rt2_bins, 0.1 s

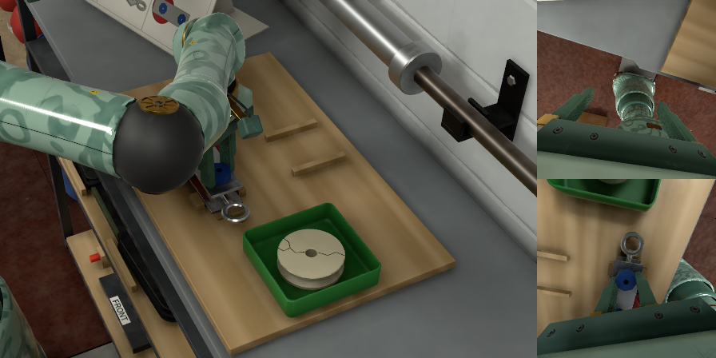R 440 -276 68, 3 -1 -100, -94 -35 -2, 31. L 316 146 201, 0 0 -100, 0 -100 0, 110. Camera 14 -1128 909, 38 64 -67, 86 -50 2

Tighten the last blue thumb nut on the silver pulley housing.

0 127 128 128 130 130 81 255 128 128 128 128 128 128 0
